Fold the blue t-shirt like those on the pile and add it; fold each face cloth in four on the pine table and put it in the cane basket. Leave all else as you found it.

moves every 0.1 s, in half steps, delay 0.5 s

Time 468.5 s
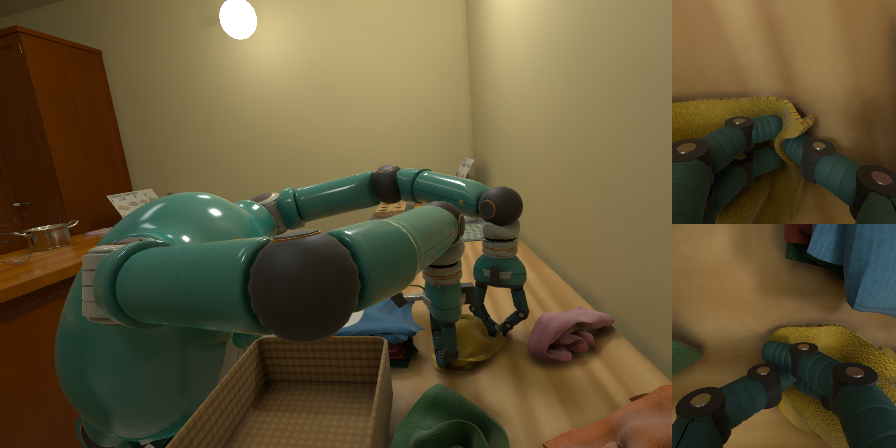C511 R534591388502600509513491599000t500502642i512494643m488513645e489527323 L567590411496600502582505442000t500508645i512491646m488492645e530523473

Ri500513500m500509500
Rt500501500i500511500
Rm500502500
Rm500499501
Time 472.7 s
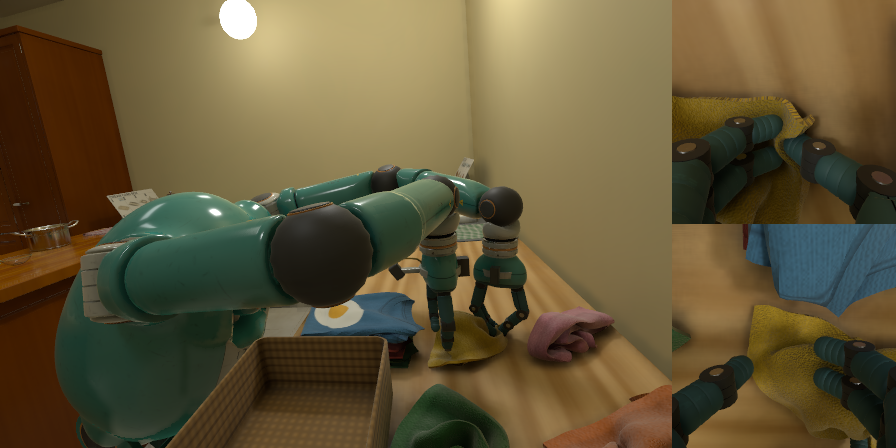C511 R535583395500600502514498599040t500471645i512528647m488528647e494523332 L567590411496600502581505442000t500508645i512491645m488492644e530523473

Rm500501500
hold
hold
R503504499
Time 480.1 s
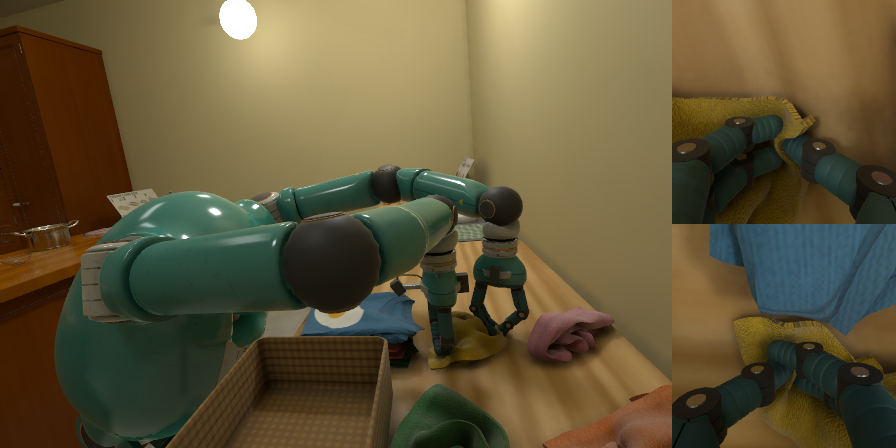C511 R536590396501600500514499599000t500497644i512497645m488514646e495526333 L567590411496600502581505442000t500508645i512491645m488493644e529522473

R500474500 L500474500
R500478500 L500478500
R500484500 L500484500
R500492500
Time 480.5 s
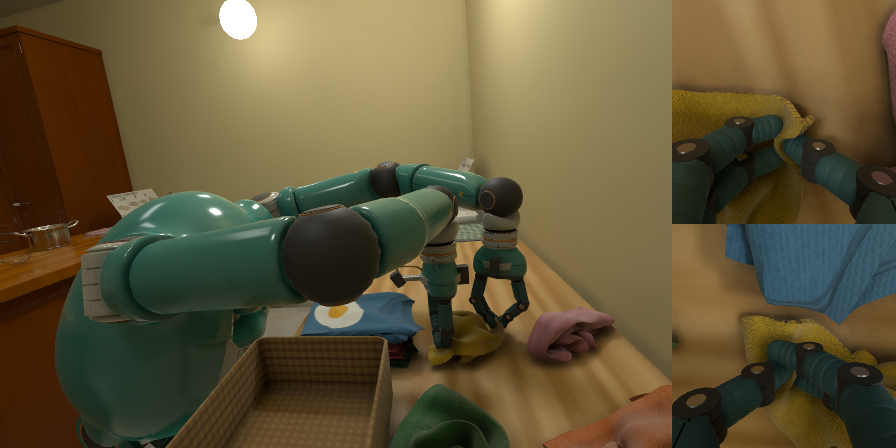C511 R536585396500600500514500599000t500497644i512497645m488514646e495523333 L567585411496600502582505442000t500508645i512491645m488493644e529519473

L500498500
R500500500
hold
R500498500500498500500 L500498500
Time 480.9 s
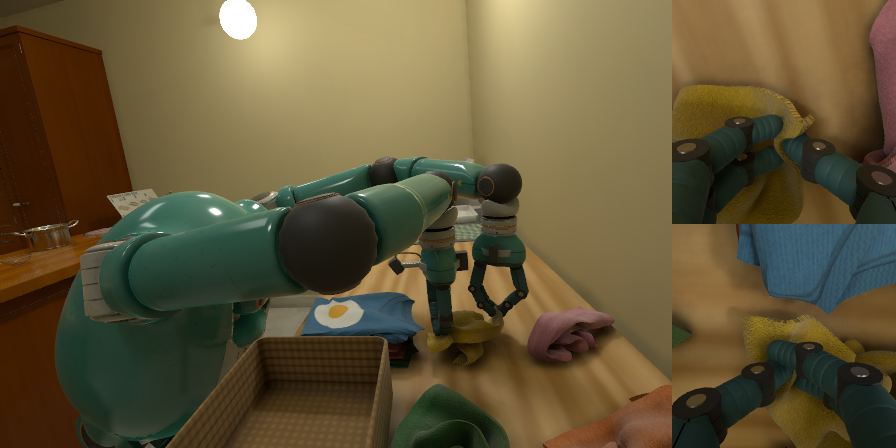C511 R536580395500600500514500599000t500497644i512497645m488514646e494521333 L567579411496600502582505442000t500508645i512491645m488493644e529517473

R502484501498492499500 L500484504501498498500
R504470502496488498500 L498468510499496497500
R503460503496484498500 L495458511498496495500
R504456502495480498500 L494456513498494495500
R505452502495476496500 L493452515498494495500
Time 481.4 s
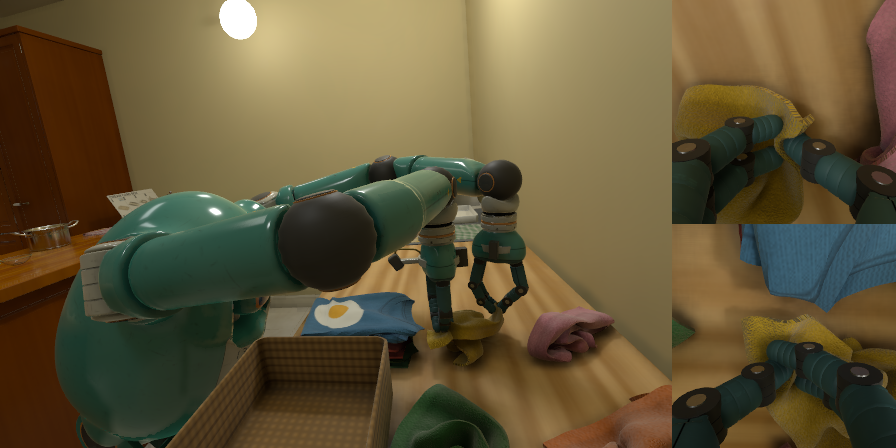C511 R536579395500600500514500599000t500497644i512497645m488514646e494521333 L567578411496600502582505442000t500508645i512491645m488493644e529517473

R505452502495474496500e497468512 L493448515498494495500
R505450502493474497500 L495446515496494494500
R506450501493472497500t500527481 L494448519496492494500
R507452503494470495500 L491452520497492492500
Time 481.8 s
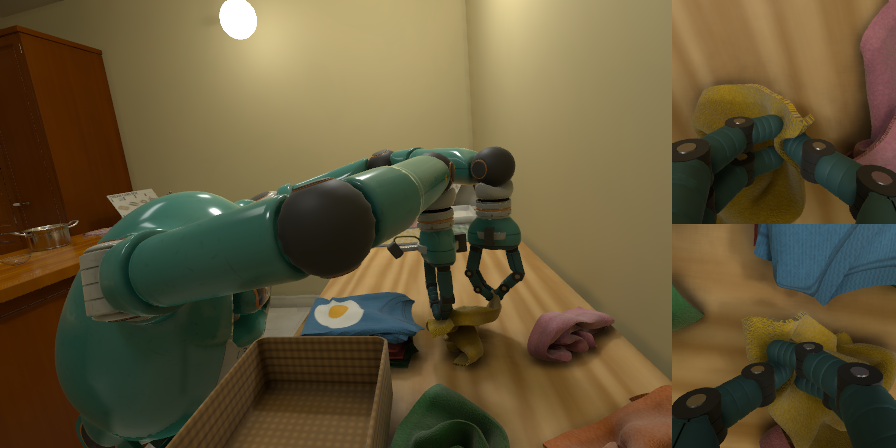C511 R537570396502600497502503600000t500498644i512497645m488514646e494517335 L566570413499600501584501445000t500508645i512491645m488493644e528512477

R508456501494470495500 L492454518497492492500
R508458501493468497500 L494456519497492492500
R508460501493466497500 L493460521497492492500
R508460501492466494500 L492460523497492492500
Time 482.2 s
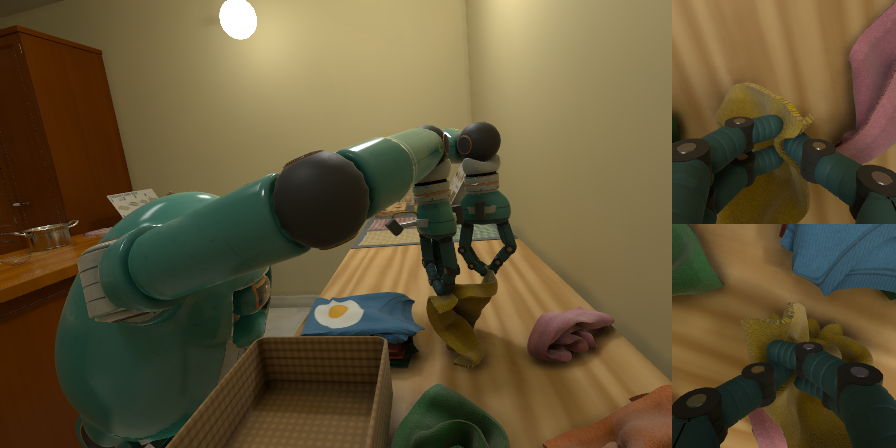C511 R538560396506600493481508598000t500498644i512497645m488514646e494510338 L564558417504600499586496450000t500508645i512492645m488493644e526506483

R507460503492466494500 L490460522497490492500
R507462503492464494500 L490460522497490492500e482474529
R508464501494464495500 L490462522497490492500
R508466501494466495500e493480506 L491466520497492492500
